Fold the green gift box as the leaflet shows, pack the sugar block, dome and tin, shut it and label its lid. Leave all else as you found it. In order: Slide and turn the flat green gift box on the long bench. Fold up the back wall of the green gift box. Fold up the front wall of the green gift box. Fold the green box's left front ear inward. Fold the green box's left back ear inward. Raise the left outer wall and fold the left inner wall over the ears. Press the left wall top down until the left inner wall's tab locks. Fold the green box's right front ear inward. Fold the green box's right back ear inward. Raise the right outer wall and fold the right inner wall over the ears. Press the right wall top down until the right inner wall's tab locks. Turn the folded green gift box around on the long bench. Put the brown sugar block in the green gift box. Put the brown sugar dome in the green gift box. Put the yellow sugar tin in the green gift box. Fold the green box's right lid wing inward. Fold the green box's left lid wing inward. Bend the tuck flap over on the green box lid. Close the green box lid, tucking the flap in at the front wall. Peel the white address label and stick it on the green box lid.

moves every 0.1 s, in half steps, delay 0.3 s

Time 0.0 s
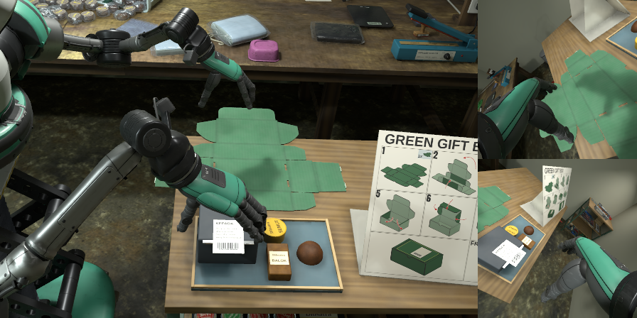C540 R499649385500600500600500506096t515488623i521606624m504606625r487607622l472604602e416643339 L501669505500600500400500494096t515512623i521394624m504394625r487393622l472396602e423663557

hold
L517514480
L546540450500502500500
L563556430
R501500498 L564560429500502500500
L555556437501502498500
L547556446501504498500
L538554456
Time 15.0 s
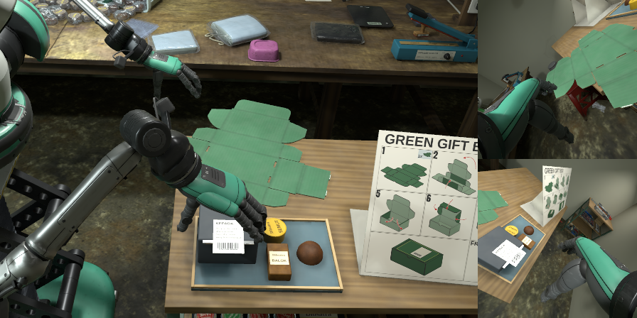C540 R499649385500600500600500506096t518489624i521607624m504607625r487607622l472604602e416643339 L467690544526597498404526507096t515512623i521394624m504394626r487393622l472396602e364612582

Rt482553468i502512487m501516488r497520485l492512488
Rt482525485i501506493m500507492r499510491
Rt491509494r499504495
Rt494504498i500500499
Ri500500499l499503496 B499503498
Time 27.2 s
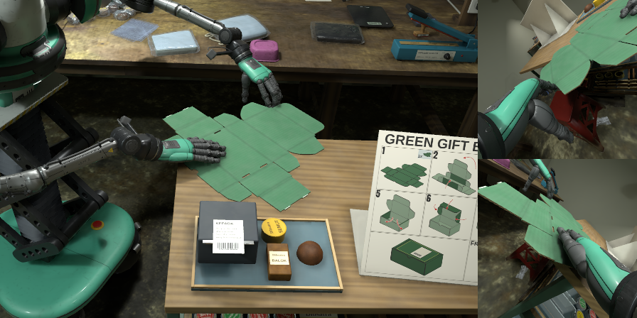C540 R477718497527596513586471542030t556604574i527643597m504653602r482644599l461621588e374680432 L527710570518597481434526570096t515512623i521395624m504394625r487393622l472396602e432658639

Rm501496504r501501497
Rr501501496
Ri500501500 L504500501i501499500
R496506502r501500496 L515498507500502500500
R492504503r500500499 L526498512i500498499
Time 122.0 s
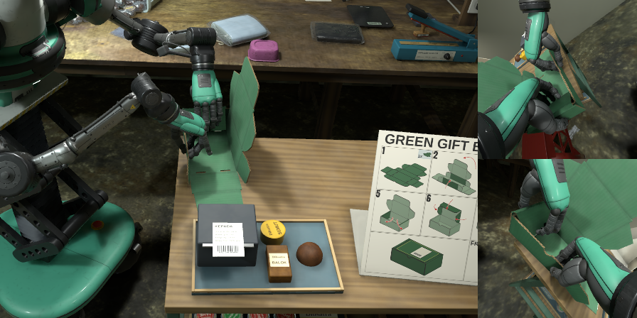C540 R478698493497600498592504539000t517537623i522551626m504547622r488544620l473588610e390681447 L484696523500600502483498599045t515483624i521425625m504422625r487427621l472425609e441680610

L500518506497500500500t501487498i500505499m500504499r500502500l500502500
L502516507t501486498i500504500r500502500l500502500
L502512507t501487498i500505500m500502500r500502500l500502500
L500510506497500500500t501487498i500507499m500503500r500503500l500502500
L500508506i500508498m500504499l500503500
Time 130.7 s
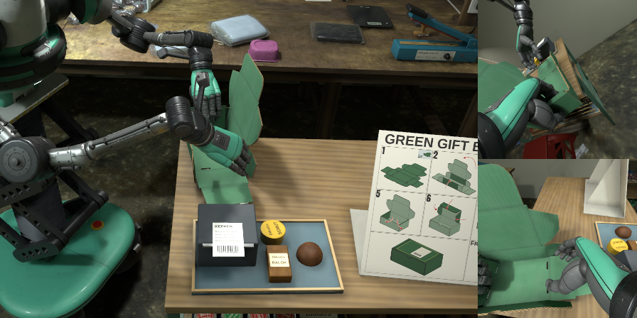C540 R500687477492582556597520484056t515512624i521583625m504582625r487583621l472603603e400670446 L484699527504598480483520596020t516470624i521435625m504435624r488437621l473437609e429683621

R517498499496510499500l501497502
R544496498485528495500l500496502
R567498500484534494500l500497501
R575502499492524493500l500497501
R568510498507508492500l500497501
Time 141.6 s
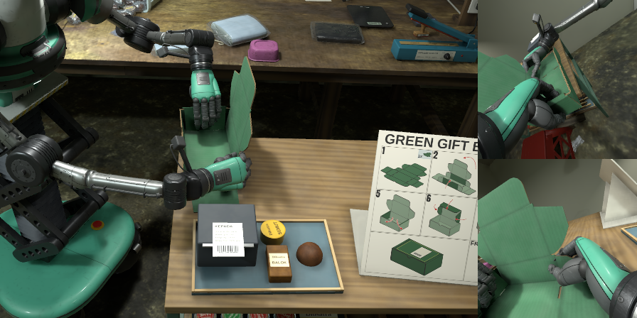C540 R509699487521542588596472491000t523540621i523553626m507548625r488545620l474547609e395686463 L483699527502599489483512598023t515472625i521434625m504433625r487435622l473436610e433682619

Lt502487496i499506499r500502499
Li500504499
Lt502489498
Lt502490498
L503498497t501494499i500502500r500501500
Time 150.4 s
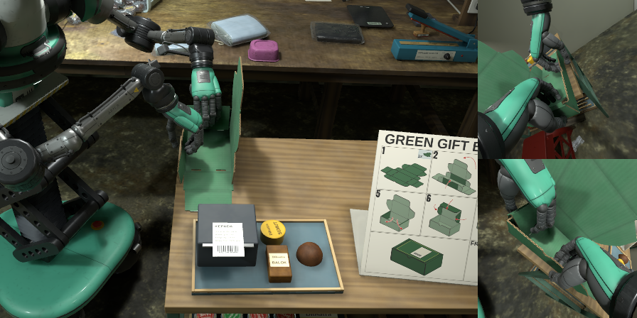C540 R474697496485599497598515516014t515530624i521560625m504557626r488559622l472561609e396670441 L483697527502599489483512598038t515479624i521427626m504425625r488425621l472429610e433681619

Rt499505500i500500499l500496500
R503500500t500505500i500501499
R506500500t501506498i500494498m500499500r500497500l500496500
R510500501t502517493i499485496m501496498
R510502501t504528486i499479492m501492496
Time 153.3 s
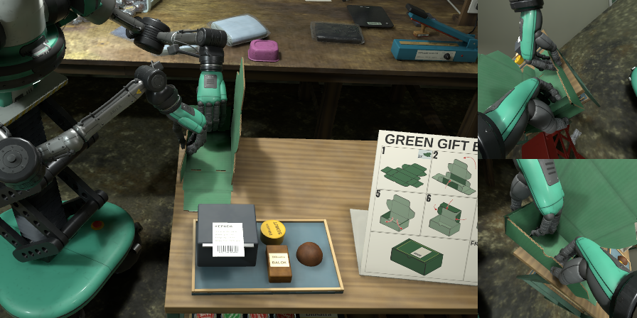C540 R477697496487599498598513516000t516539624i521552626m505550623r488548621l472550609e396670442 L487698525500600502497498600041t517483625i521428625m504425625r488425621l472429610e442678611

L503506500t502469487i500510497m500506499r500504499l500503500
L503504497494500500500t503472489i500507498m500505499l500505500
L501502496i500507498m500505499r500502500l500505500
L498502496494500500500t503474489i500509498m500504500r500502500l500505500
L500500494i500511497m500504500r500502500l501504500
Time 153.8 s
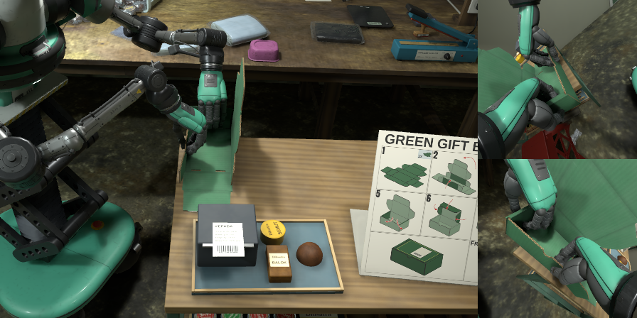C540 R477697496487599497598513515000t515539624i521552626m505550623r488548621l472550609e396670441 L487699529501600500497500600010t516465621i520444621m504436622r488430620l472430610e440679614

L500500494t503474489i499513496m500504500r500502500l501504500
L500498494t503473488i499515494m500505499r500502500l500504500
Lt503472487r500502500
Lm500505498
Lr500502500
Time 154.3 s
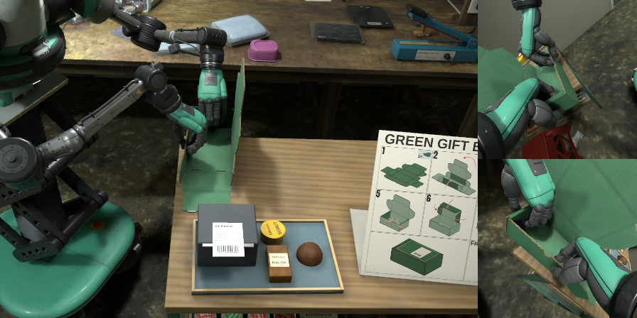C540 R477697496487599497598513515000t515539624i521552626m505550623r488547621l472550609e396670441 L487699530501600497497503600004t516462622i521443624m504441622r488433620l473437610e439679615

Lt504472486
Lm501505497r500502500
hold
hold
Lm500506497r500502500
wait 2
L505498497499504502500t502486494i500507497m500503498
L510498498499506502500t501500500i500501500m501500500r500499500
Lt500501500i500499500m500499500r500498500l500499500
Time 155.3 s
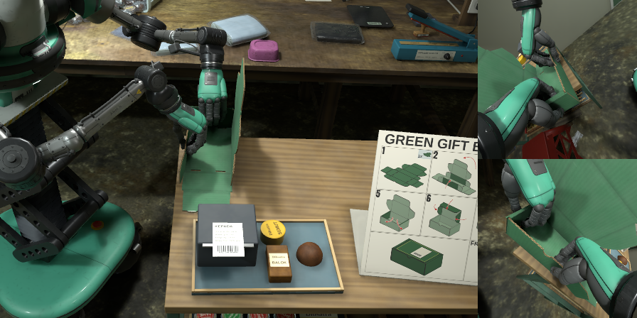C540 R477697496487599497598513515000t515539624i521552626m505550623r488547621l472550609e396670441 L487699530501600497497503600004t516461622i521443624m504442623r488439620l472440610e439679615

L507498498498502499500t499501500i500499500m500498500r500497500l500498500
Lt498501500i500498500m500497500r500497500l500497500
Lr500499500
L503502500t499500499r500501500
Lt499499499i499501499r500502500l500499500
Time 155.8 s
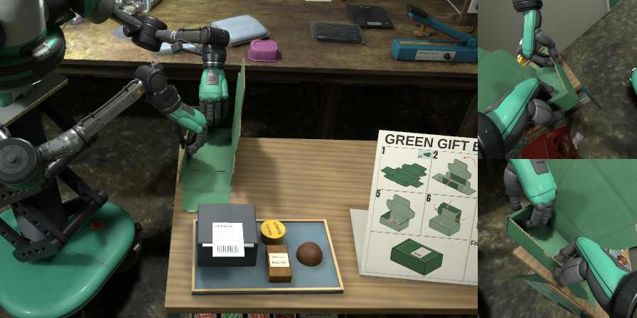C540 R477697496487599498598513515000t516539624i521552626m505550623r488547621l472550609e396670441 L488698529500600497500503600009t517465623i521441624m505440623r488437620l472439610e440678614

hold
Li500502499
Lt499505502i500497501m499498503r499500501l500504499
L507502501t500505502i501496501m499500502r499502501l500507499
L513502501m499502501
Lm500505500r500499500l501500500
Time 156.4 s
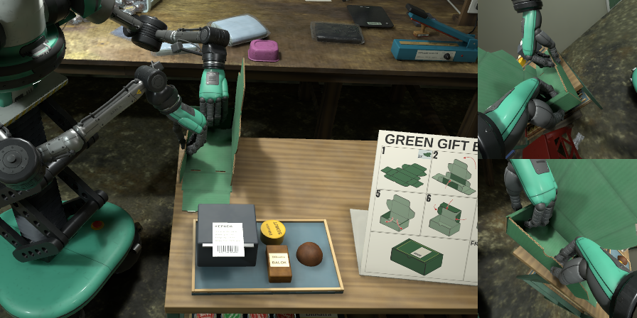C540 R477697496487599498598513515000t516539624i521552626m505550623r488547621l472550609e396670441 L488698529501600497500503600012t515466622i520439624m505438623r488438620l472436610e440678614

Lm500504500l500498500
Lt500498500m500499500r500499500
Lt501484495i499507498m500503498r500501500l499500500
Lt503472489i499514496m501507497r500503499l500501500
Lt504467484i499517494m501510496r501504499l500502500
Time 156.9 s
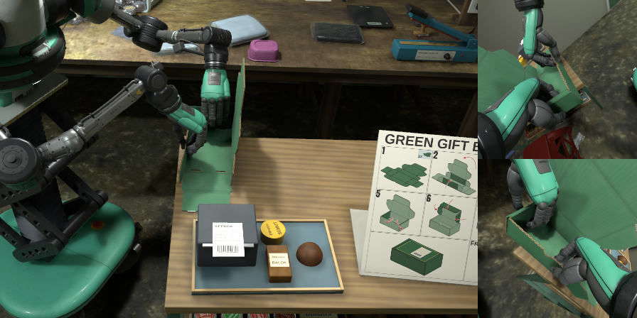C540 R477697496487599498598513515000t516539624i521552626m505550623r488547621l472550609e396670441 L490698529501600497500503600018t515470624i521435625m504439626r487437621l473440609e440678614

Lt504472486
Lt504472486i500513495m500509496
Li500514495m500510496r500502499l500502499
hold
R497522503t503525489i498485494m500497499r500498499
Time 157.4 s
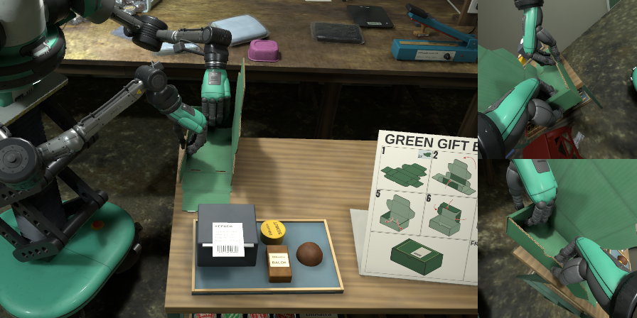C540 R477697496487599497598513515000t516539624i521552626m505550623r488547621l472550609e396670441 L490699530501600497500503600004t516460622i521442623m505441624r488440621l473440609e440678614

R497516503t501509497i499495498m500499499r500499500 Lt503471485
R499508502t500499500i502500500m500501500r500501500l500501500
R497502500t501498500i502501500m500501500r500501500l500502500
R497496500t501498500i501502500m500502500r500502500l500503500
R499494502t500498500m500503500r500503500l500503500
R499492502500500497500t500495500i501509500m500506501r500508500l500506500
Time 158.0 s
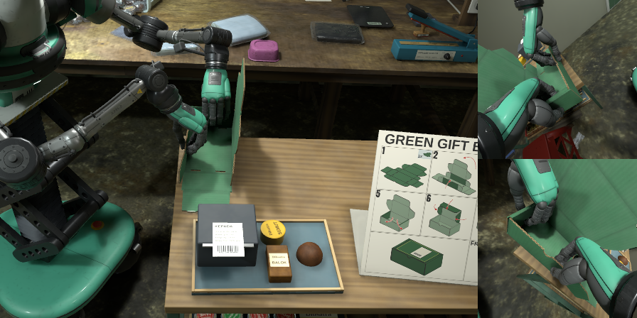C540 R477697496486599497598514516000t515537624i521553626m504551623r488548621l472551609e397670442 L490699530500600497500503600003t516461622i522443624m504442625r488441620l473441609e440678614

R496480505501502490500t500490500i501516500m500513502r500516501l500515500 Ll501501500
R493464508503504481500t500486500i500519498m500514501r500520501l499515501
R492456509504504477500t500483500i500516499m500515501r500520500l500516501e486498483
R491456513504506477500i500510500m500515501l500514500 L500500500
R489462519504508477500r500509500l500511499 L503500500500506500500
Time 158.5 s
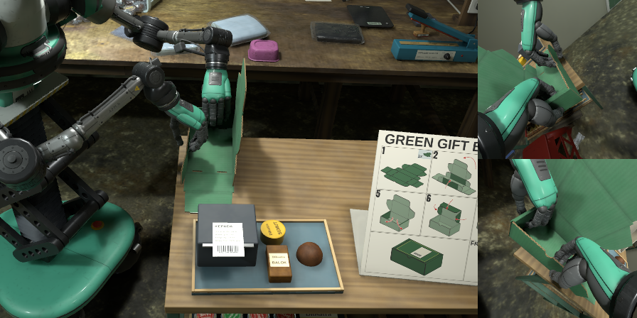C540 R477694497491600498598509515020t515529624i521566626m504562624r488561622l472563609e396669441 L490698529500600497500503600003t516460622i522442624m504442625r488441620l473441609e441678614

R486468528503510476500l500507499 L507500498500514500500
R485474535501512474500 L511500496500520500500t503473486i498515493
R487480539501516474500 L514500493500524500500
R487490542501520477500 L514500493500526500500
R492496543500522476500 L515500492500526500500t502472486i499517493m500511496r500501500l499500500
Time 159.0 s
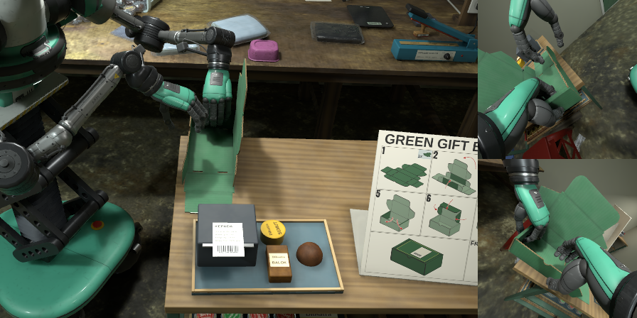C540 R475684502513599500599487508050t515515624i521579626m504579625r488580622l472581609e393670439 L491698529500600497507503600003t516460622i522441624m504442625r488441620l473441609e441678613

R493502544500522476500 L516500490500528500500
R495506546497522476500 L515500489500528500500
R499510547497522476500e520512544 L514500491500526500500
R502514547495520475500 L514500491500524500500i501519492r500501500l500501500
R505518546494516476500 L511500491500522500500
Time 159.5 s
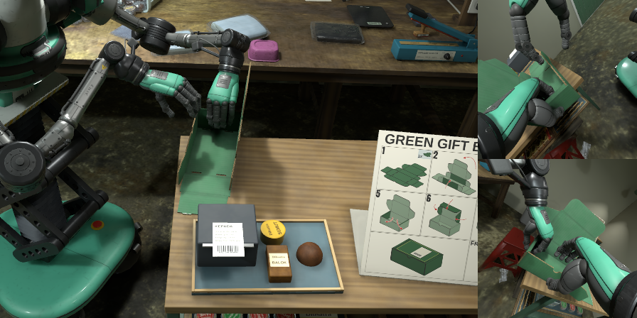C540 R473682513534594496593465490050t515514624i521579626m504579625r488580622l472582609e395675445 L495698527499600497530504595003t517459622i519440624m503443625r488442620l473442609e447676605

R504522544494512479500 L508500491501518498500
R502514528496506486500 L504500493501510498500
R499506510 Lt499472486m501508496r500501500l500501500
hold
hold
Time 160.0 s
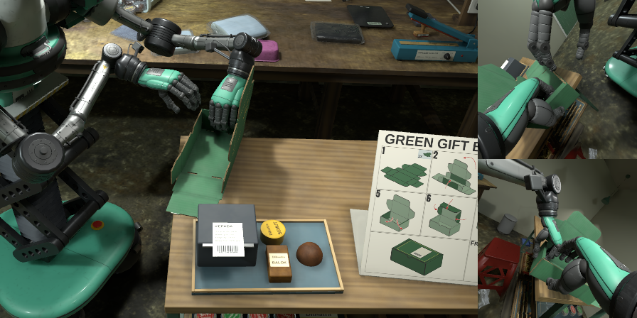C540 R474686525552584486582446479050t515514624i521579626m504579625r488580622l472582609e399678457 L498698525499600497548503588002t518459622i521440624m503444625r488443620l473443609e452673598

hold
L499500502
R498500499 L497500503t498473486m501509495r500501500l500501500
hold
hold
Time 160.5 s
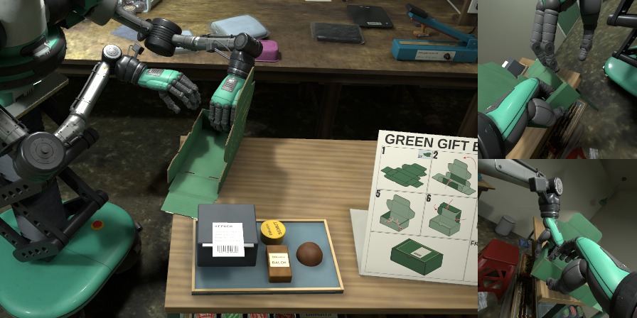C540 R474686525553584485581445479050t515514624i521579626m504579625r488580622l472582609e399679459 L498698524499600497548503588002t518459623i521440624m504444625r488444620l473443609e452672597

R500500500
hold
L500500500502502501500
R500500503500500497500 L498500499502506501500
R500500506498500493500 L500500497500512500500
R502500504499500492500 L501500493500516500500
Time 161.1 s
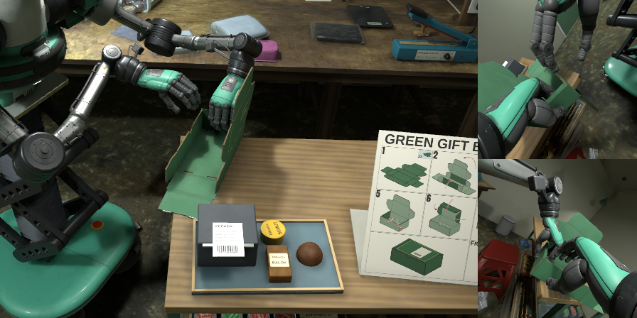C540 R474686525552584485581446479050t515514624i521579626m504579625r488580622l472582609e399679458 L498698525499600497548503588003t517459623i521440624m504443625r488445620l473444609e452672597

R503502503499502492500 L502500489500516500500t497473486r500501500l500501500
R505504497498502493500 L502500483500516500500
R508504491498502493500 L504500480500516500500
R512504484497500492500 L503500476500514500500
R513506476497496492500 L504500471500510500500
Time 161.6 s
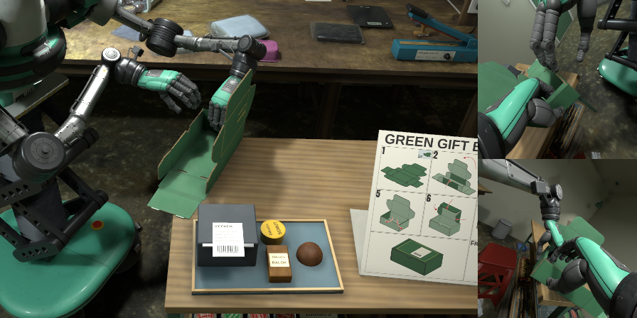C540 R475686525557581484578441479050t515514624i521579626m504579625r488580622l472582609e399679459 L498698523498600497557503582003t517459623i521440624m504443625r488445620l473445609e454671594

R515506471498494493500e490490465 L505500470500508500500
R515508468498494493500e489488461 L503500469501506498500
R515508471 L504500471
R512506474 L503500476500502500500
R509502484 L502500486t497473486r500502499l500499500
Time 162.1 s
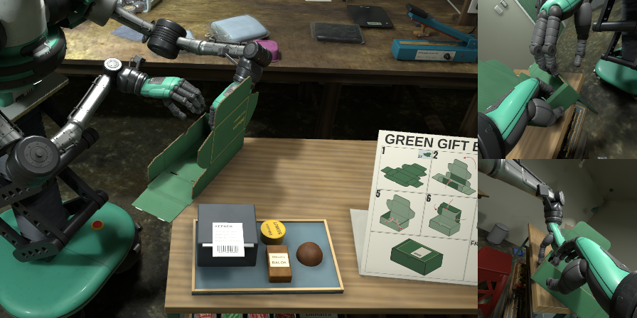C540 R479688520563576484574435482050t515514624i521579626m504579625r488580622l472582609e398678454 L499698516497600498566504575003t517459623i521440624m504443625r488445620l473445609e457668586

hold
hold
hold
R506510508500504500500
R514522515500508500500 L502502501t496474487l500501500
R512526513
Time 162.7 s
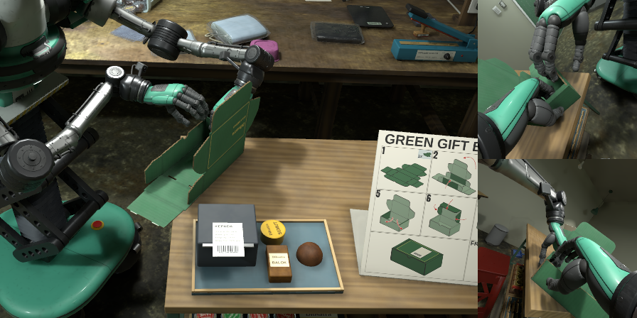C540 R481689515564575484573434483050t515514624i521579626m504579625r488580622l472582609e396677449 L499698512498600498567503575003t516459623i521441624m504443625r488445620l473444609e458666581

R506522505500504500500 L500504500
R500518500
R498520499 L500506500
R501522498i499496500
R503524497
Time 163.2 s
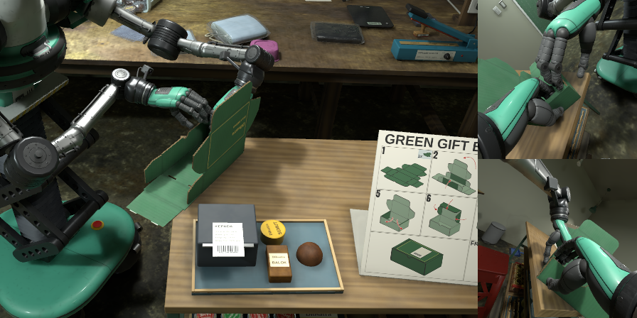C540 R483693518563575481572434481051t515514624i521581626m504579625r488580622l472582609e397679454 L500698512498600498567503575003t516460623i521441624m504443625r488445620l473445609e458666581

R504524495i499491500
R504526493i499488500
Ri499486499
R504522493i499483499
Ri499481499
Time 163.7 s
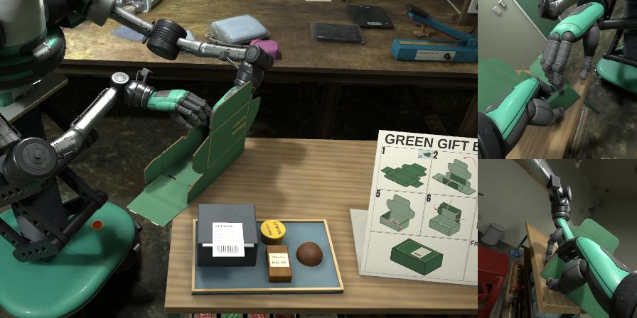C540 R483695518565574482571433481055t515514624i521588625m504579625r488580622l472582609e396680454 L500698512498600498566503575003t516460623i521441624m504443625r488445620l473445609e457666581

Ri499480499
Ri498478499
Ri498476499
Ri498475499 Lt496477489i499517493m501509496l500499500
Ri498474498 Lt494482492i499514494m501507497
Ri498473497 Lt494486494i500512496m501506498
Ri498472497 Lt495488495i501511496m500505498r501501500
Ri499471496 Lt496489496
R501524493i499470496 Lt496490496i500510496m500504498r500501500
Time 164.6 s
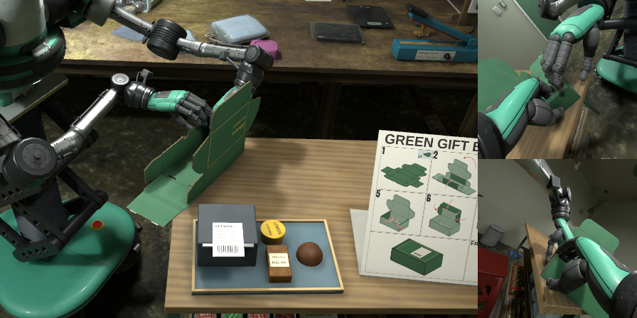C540 R483695518566573482570432481054t515514624i521587625m504579625r488580622l472582609e396680454 L499698512498600498566503575003t515460623i520441624m504443625r488445620l473445609e458666581

Ri499469495 Lt496491497i499509497
Ri498468495 Li499508497
Ri498468494 Li500508497m500503499
Ri498467494 Lt497491497
R498530493 Lt497492497
R498532490
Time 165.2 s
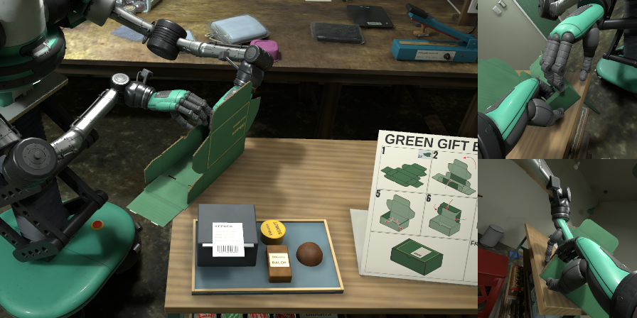C540 R483695518566573482570431481053t515514624i522585626m504579625r488580622l472582609e396680454 L499698512498600498566503575004t515461623i520441624m504443625r488445620l473444609e457666581

R498536490i498467493e497500495 Li500507498
R498538490
R498538490
Ri498465493 Li500508497
hold
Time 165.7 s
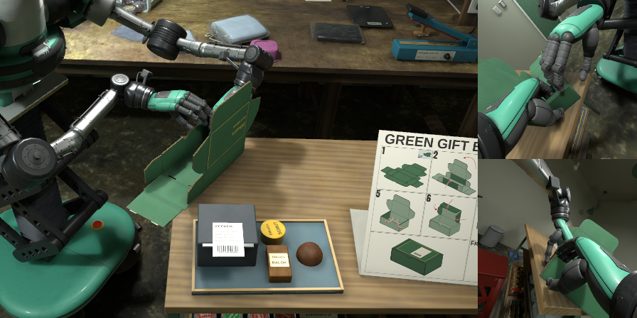C540 R483695518567572482570431481053t515514624i522585626m504579625r488580622l472582609e396680454 L499698512498600498566503575005t515461623i521441624m504443625r488445620l473444609e457666581

Ri497464492
Ri497463492
hold
R499532489
R501522490
R502508491
R501496493
R498490496
